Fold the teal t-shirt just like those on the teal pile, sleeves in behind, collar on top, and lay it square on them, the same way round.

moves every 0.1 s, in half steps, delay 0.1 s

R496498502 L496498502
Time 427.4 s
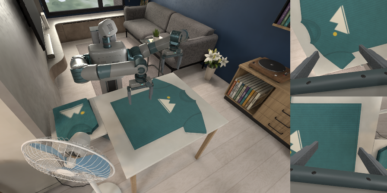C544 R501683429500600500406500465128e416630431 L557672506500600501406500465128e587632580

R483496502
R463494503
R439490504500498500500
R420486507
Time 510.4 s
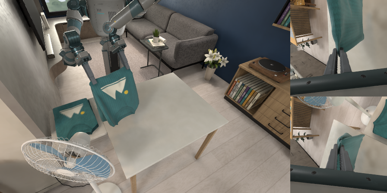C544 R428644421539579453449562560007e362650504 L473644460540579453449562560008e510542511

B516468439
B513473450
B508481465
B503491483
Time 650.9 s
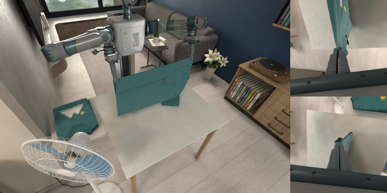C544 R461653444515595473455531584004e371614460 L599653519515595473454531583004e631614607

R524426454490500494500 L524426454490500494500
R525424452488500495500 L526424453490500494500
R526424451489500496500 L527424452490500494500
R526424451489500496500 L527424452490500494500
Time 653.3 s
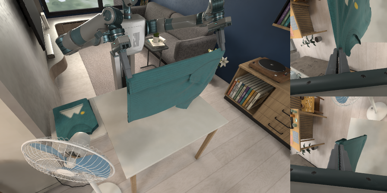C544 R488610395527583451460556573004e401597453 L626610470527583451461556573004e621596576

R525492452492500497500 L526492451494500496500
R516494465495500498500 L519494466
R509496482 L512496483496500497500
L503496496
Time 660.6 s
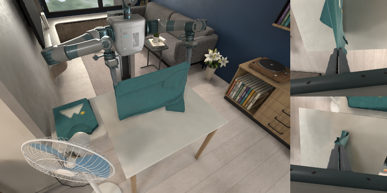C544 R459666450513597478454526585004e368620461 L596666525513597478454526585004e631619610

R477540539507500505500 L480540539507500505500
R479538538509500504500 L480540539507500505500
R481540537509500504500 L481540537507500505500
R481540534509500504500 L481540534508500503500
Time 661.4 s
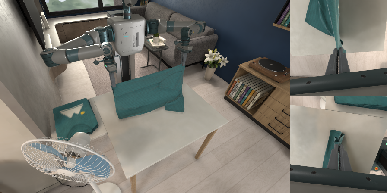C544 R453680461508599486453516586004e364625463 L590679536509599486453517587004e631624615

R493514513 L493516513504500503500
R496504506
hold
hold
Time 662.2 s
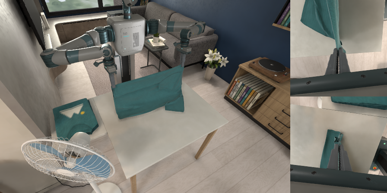C544 R452682463507599487453515587004e363626464 L589682537507599488453514587004e631625616

hold
hold
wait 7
R505506488501502502500 L509504487
R512514476 L517508471
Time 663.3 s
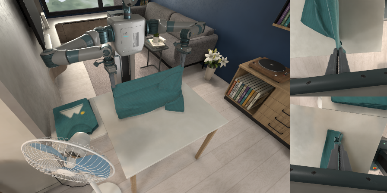C544 R452682463507599487453515587004e363626464 L589682537507599488453514587004e631625616

R518520464504502503500 L523514457503502501500
R521522458 L526518451
R521524458503502501500 L527520452503502501500
R520524461503502501500 L526520453
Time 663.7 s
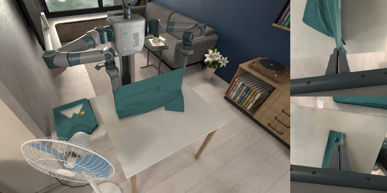C544 R455686457506599489453513588004e366628462 L593685531506599489453513587004e632627612

R519526463504502503500 L525520456503502501500e498504461
R519526463e529508485 L525522456
R521528462504502503500 L526524453503502501500
R519528463 L526524453
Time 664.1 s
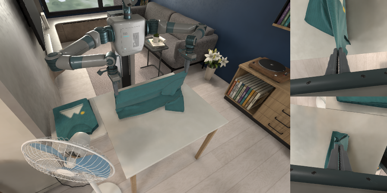C544 R458690451505599491454510588004e370630460 L597689523505599490454511588004e631628606

R519530463504502503500 L525528456503502501500
R518530464 L524528459503502501500
R518530464504502503500 L522528460503502501500
R519532466504502503500 L522528460503502501500
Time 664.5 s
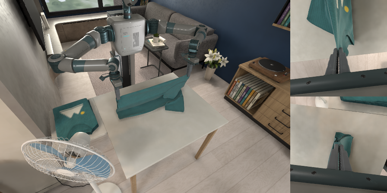C544 R461695445503600493455508589004e374632458 L601693516504600492455509589004e631629601

R519532466505502502500 L522530460503502501500
R517534467505502502500 L522532460505502502500
R517536467505502502500 L522534460
R518538469504502503500 L520536461505500502500
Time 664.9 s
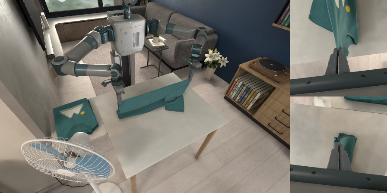C544 R464701439502600497456504589004e379634456 L605698509503600494456506589004e630632595

R516540469505502504500 L521538462505500502500
R517540471505500504500 L519540463505502502500
R516542469506500504500 L520542465505502502500
R516542469506502504500 L520542465505502502500
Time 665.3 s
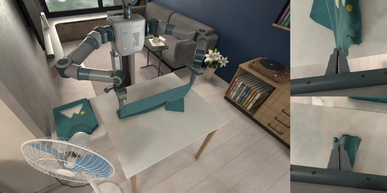C544 R467707434500600500456500590004e384637454 L608705503501600498456503590004e628634588

R516544469506502504500 L520542465505500502500
R517544471506502504500 L519544466505500502500
R517542471505500502500 L519544466505500502500
R516540469505500502500 L519544466
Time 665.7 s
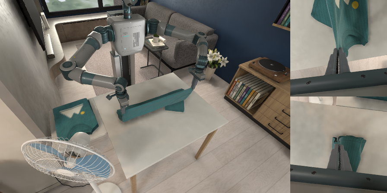C544 R470715429498600504457496590004e390641453 L611712497500600501456499590004e626638581

R516540469505500502500 L519542466504500503500
R516540469504500503500 L519542466
R516540469505500504500 L519542466504502503500
R517538467504500503500 L520540465504500500500
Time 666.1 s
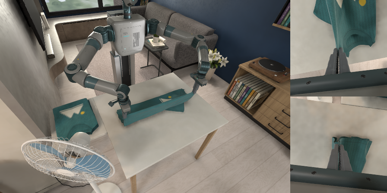C544 R473721424497600507457492590004e396644452 L614719491498600504456496590004e623641574

R517538467505500502500 L519540466504500500500
R517538467505500502500 L519542468504500500500
R518540469504500503500 L518542469
R518538469504500503500 L518542469503500501500
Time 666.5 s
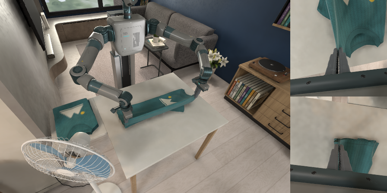C544 R476728418495599511457488590004e403647451 L618726485497600506457493590004e619645567

R518538469504500503500 L518542469503500501500
R518538469504500503500 L518542469504500500500
R519538468505500504500 L517542467504500500500
R517538467505500504500 L517542467
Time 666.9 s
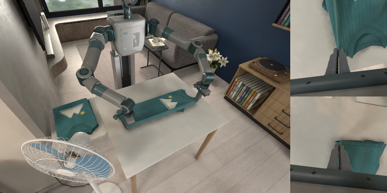C544 R479734413494599514457485589004e412650451 L621733480496600508457491590004e614649559

R517538467504500503500 L519542468503500501500
R515536468504500503500 L517540471
R513524478 L512528480
R507512487
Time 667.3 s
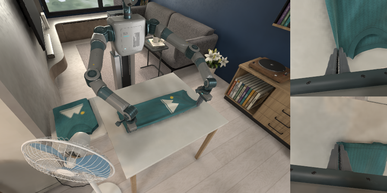C544 R482741407492598517458481589004e423653452 L624740474495599510457489590004e607652549

L502504499
hold
L499498503502500499500
hold
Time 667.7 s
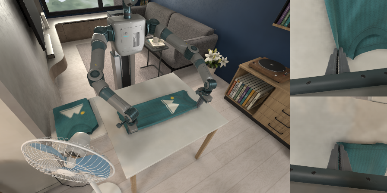C544 R483742406492598517458481589004e428654452 L624742474495599510457489590004e604653547

hold
hold
hold
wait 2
R498498501500500500514 L499498503501500502514
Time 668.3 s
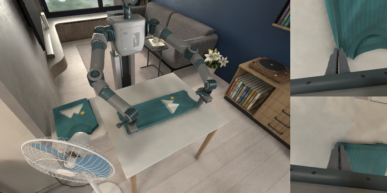C544 R483742406492598517458481589004e428654452 L624742473495599511457488589004e603653546

R500498500500500500526 L498496501501500502526
R502494499 L499494498
R503488496500500500508 L501488497500500500508
R504480494 L502480495
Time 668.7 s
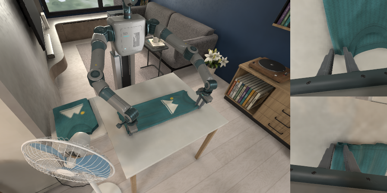C544 R483742406492598517458481589030e428654452 L624742473495599511457488589030e603653545

R505470493500500500506 L503470492499502498506
R505456493 L503456492
R506444495 L502444495499500498500e502468490
R504438498496494497500 L496438502497494499500
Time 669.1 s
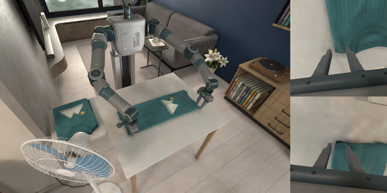C544 R483738404492598517458481589044e429652452 L625738472495599511458488590044e602652544

R502438504493490495504 L490436512495490498504
R502440508489486492500 L483440520494484496500
R504444512489484492500 L478442523493482495500
R509446513489480492500 L473446523494480496500
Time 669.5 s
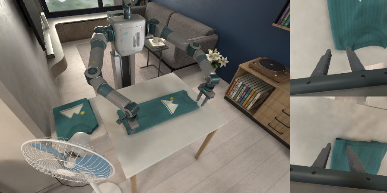C544 R484729404493599514454485587048e424647450 L624729472496600509453490588048e608646549

R511450512492478493504 L471450522494480496504
R512456514493478495500 L468456521495478498500
R514460515495476496500 L464460523495476498500
R515464517497474495500 L463466524495474498500e521486532
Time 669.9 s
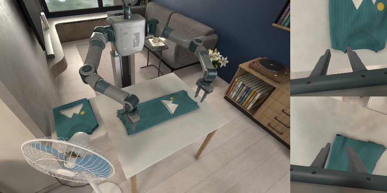C544 R486721406496600507444492582052e419644449 L620721475498600505444495583052e614642557

R516468519498474496503 L461468524495474498503e519484528
R520470521498472496500 L456470524495472498500
R525472523499470498500 L451472523496470497500
R530474523499468498500 L446474523497468499500
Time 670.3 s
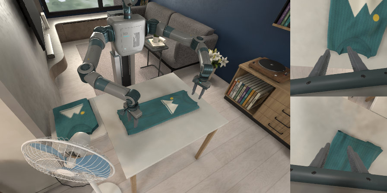C544 R489716408497600505432494573055e417641449 L614716479499600501432499574055e618640563

R535476525499466498500 L444474522497466499500
R538478526498464496500 L439476522496464500500
R540478527500462496504 L435478522496462500504
R546480528501462497500 L430482522496462500500
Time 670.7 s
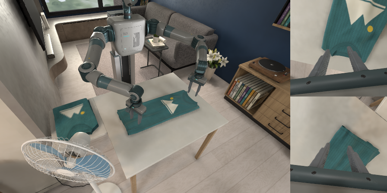C544 R494712412497600504420496560055e420639449 L606712482501600499420501560055e620639567

R549482529501460497500 L428484521497460499504
R553488529499458498500 L423488521498458501500
R550490528499458498500 L425490520498458501500
R538494521499470498500 L443494516498470501500
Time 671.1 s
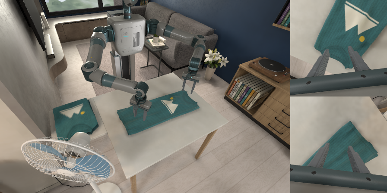C544 R501710416498600504409497541059e425638449 L595709485502600497409503541060e621639568

hold
R507498505499494498500
hold
R499498503
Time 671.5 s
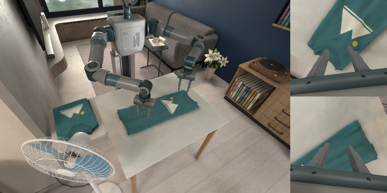C544 R506709418498600503404497529059e428638449 L588709487502600497404503529060e620640567

hold
R512498510500494500503 L482498505500492500500e497498495
R533500521503480501500 L452500511498480501500e494502488
R555502533503470501500 L423502517496470500500e491504482
